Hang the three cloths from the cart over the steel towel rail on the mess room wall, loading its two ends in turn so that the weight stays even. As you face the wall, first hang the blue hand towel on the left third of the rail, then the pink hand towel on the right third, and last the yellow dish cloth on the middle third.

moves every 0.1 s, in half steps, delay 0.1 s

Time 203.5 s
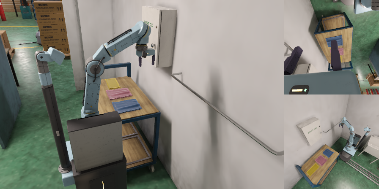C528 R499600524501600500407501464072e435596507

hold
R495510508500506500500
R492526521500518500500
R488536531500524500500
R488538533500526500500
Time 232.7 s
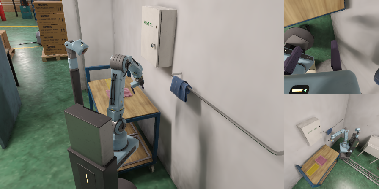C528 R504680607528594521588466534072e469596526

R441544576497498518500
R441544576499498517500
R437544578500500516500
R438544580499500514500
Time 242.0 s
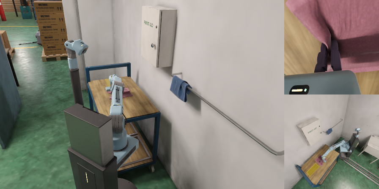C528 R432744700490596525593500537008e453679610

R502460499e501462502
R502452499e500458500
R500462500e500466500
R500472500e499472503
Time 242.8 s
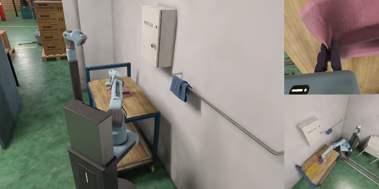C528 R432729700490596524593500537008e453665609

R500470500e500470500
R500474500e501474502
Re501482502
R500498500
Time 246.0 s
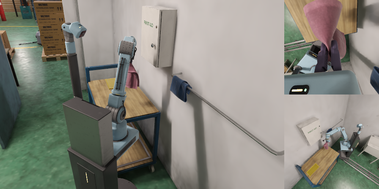C528 R481639641501597523593491535008e477582548

R564440433495502496500
R563440434497502495500
R566440432496502493500
R563440431
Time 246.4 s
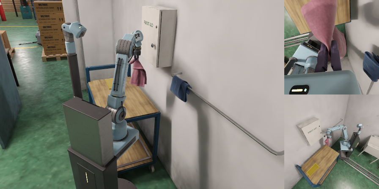C528 R495625626504598520593489534008e475577536

R564440433497500495500
R565438430496500493500
R564440433496502493500
R563444434495502496500
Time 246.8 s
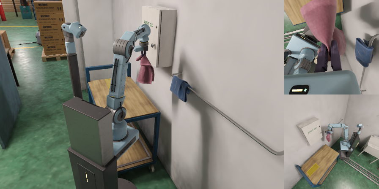C528 R509612610508598518593486535008e473575528

R564444428497502495500
R562450425497502495500
R559456424496500493500
R560458421498500492500
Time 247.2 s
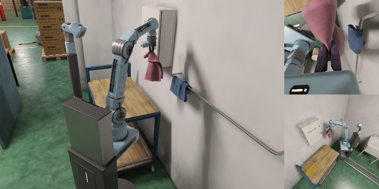C528 R522600595511598515593484534008e472574524

R557464416499502494500
R556470415499502494500
R556474412499502491500
R553478409499500491500
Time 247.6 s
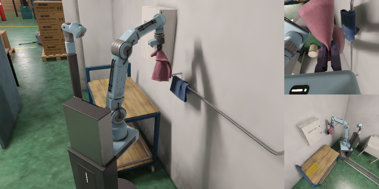C528 R535592577516598513592481534008e472574519

R549482407500500493500
R552488405500502493500
R550492404500502493500
R547496401500500493500
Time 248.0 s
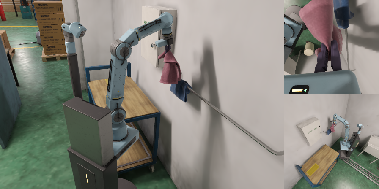C528 R546588556521597513591476533008e471573515

R546498399500500493500
R548498398501502490500
R548498398501502490500
R548498398500500493500
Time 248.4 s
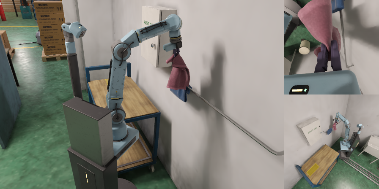C528 R557588535526596514590471533008e471573512

R548498398500500493500
R547498401502502492500
R546496399501502490500
R547498396501500490500
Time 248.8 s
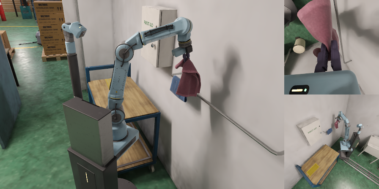C528 R567587513531594514588466533008e478574510

R546498399502500492500
R546498399502502492500e558518465
R548498398499502491500
R544498403499500491500
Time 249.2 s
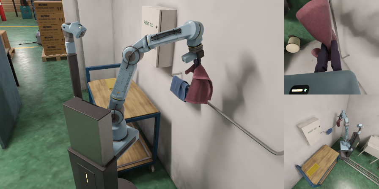C528 R577587491536592515586461532008e490577505

R527500444501500495500
R509500480
hold
R499498503
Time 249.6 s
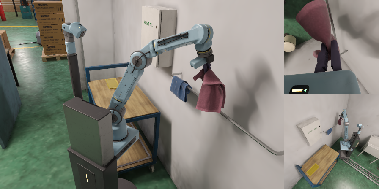C528 R583587477539591515585458532008e499581499

hold
hold
hold
R501498502
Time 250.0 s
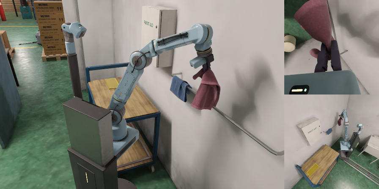C528 R583587477539591515585458532008e499581499

hold
hold
R500500500
hold
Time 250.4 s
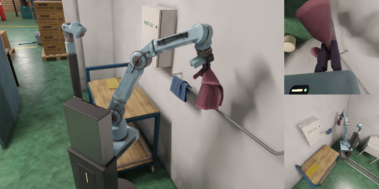C528 R583586478539591515585458532008e499581499

hold
hold
hold
R519498474505502485500
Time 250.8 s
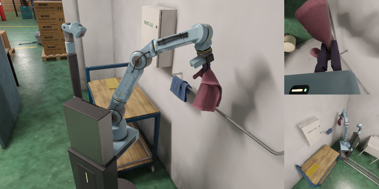C528 R583587478539591515585458532008e499581499

R540496450510502470500
R548496436512502462500
R548494440512504462500
R546492441512504462500
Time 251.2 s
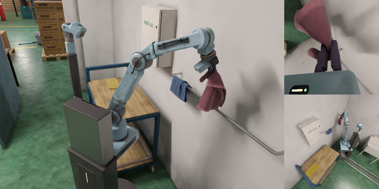C528 R590586469554582519577443528008e499582495

R549494438512504462500
R547494439511504465500
R547492439511504465500
R547492439512504462500
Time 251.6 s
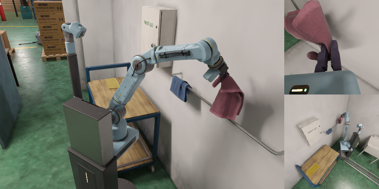C528 R600585457574563524560423521008e502584488

R546494437512504462500
R546494441513502464500
R548492448511502465500
R557494463511504468500
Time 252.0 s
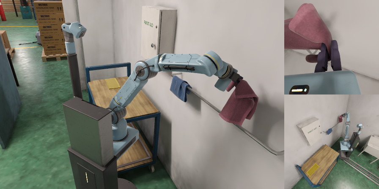C528 R610583444587540527538409512008e506589479

R565496484508502471500
R576498505507502477500
R582502520506502482500
R580510528504500488500
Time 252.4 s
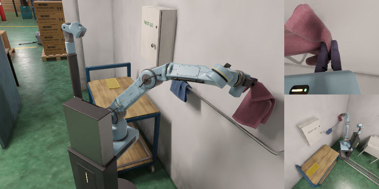C528 R624582440594520528519402506008e514597473

R569524526
R543554516497500507500
R517580508494500518500
R501594502492500526500
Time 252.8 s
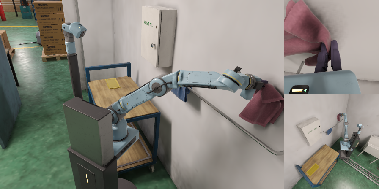C528 R638589445594518528517402505008e525606472

R497600499492500529500
R495598499492500529500
R486590497492500529500
R470574490493500523500
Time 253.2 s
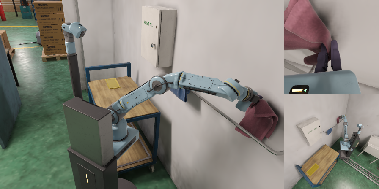C528 R638609445589537526535407511008e525605475

R454550486495500515500
R437534477497500511500
R432528473498500508500
R435526474498500508500
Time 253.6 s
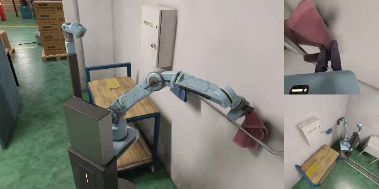C528 R629622441584548525546413514007e520599476

R437528477
R445536479499500505500
R451542481
R460548484
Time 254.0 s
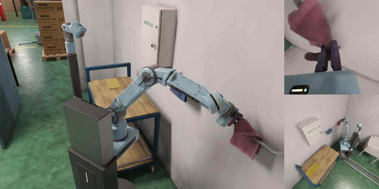C528 R615629436582552524550415515007e512594476

R464554487
R472556489
R479558492
R487560494
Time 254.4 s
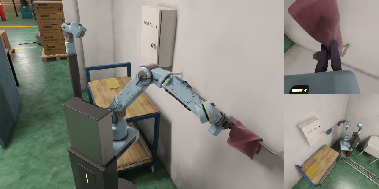C528 R608640433582552524550415515007e508592474

R496558498
R501538502
R501512502
hold
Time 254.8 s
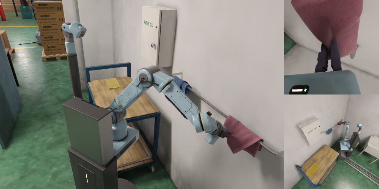C528 R607651433582552524550415515007e509594472

hold
hold
hold
R499500498
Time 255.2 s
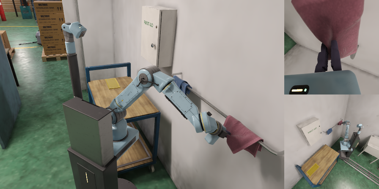C528 R606651433582553524550415515007e509594472

hold
hold
hold
hold
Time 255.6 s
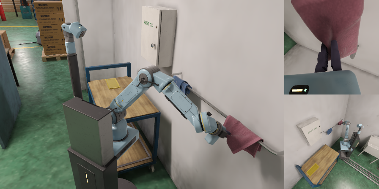C528 R606651433582553524550415515007e509594472

hold
hold
hold
hold
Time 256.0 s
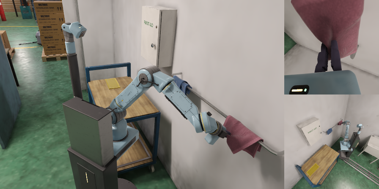C528 R606651433582553524550415515007e509594472

R499500498
hold
hold
hold
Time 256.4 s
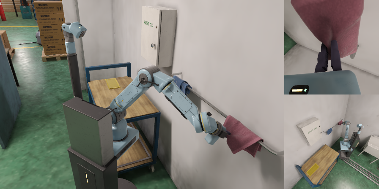C528 R606651432582553524550415515007e509594471

hold
hold
hold
hold
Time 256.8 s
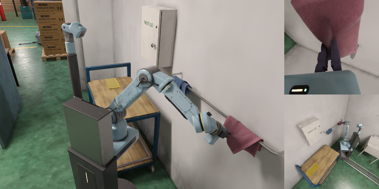C528 R606651432582553524550415515007e509594471

hold
hold
hold
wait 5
R500500500500500500540
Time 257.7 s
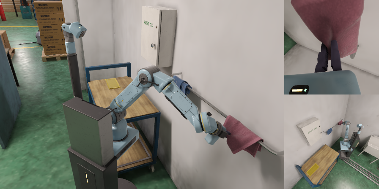C528 R606651432582553524550415515007e509594471

R500500500500500500540
R500502500498500501540
R500500500498500501540
R500500500501500502540
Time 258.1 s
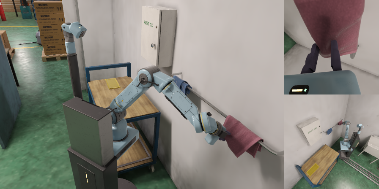C528 R606651432582553524550415516035e509594471

R500500500501500502530
R500500500500500500500
hold
R500500500
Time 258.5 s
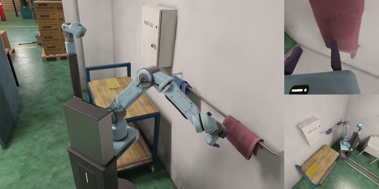C528 R606651432581553524551415515072e509594472

hold
R496500500
R466502497497502511500
R433504494495504522500
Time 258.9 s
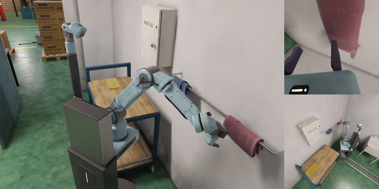C528 R605651432581554524552416515072e509594472

R421504501494506525500
R425506511497506525500
R430510531498510527500
R436512548499514526500
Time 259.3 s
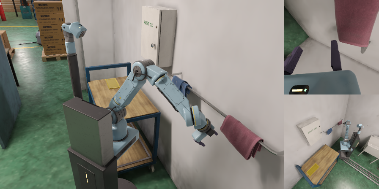C528 R589652433571569518567427515072e502588478

R442516570502518527500
R446518580502520527500
R446518584502520527500
R446518584504520526500
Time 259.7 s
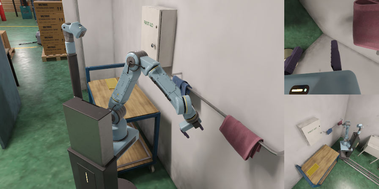C528 R576656448558581510581441504072e494580491

R444518585505520527500
R445518587505520527500
R446518584504520526500
R446518584502520527500
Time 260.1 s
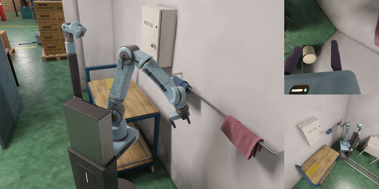C528 R564660466543590505590457489072e483576502

R444516585503520528500
R448514581504520526500
R469510549502512515500
hold
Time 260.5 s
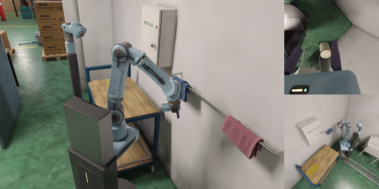C528 R553663483527596502593474475072e474574506

hold
hold
hold
R500500500
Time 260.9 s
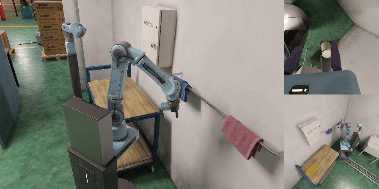C528 R553663484526597502594475475072e473574507

hold
hold
hold
hold
B500500504
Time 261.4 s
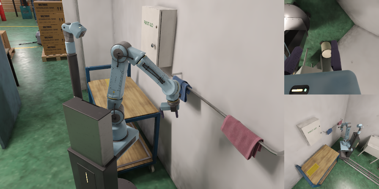C528 R553663484526597502594475475072e473574507

B500500514
B500500526
B500500539
B500500550
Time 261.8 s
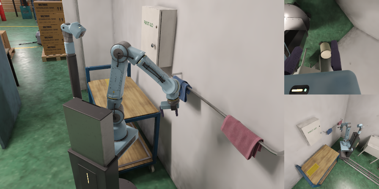C528 R553663489526597503595475480072e473574507

B500500559
B500500566
B500500573
B500500575
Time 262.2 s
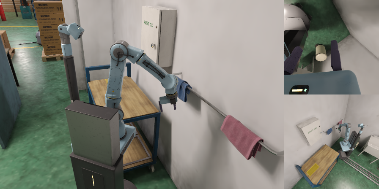C528 R553663508525597508597475498072e471574511

B500500577
B500500575
B500500574
B500500567
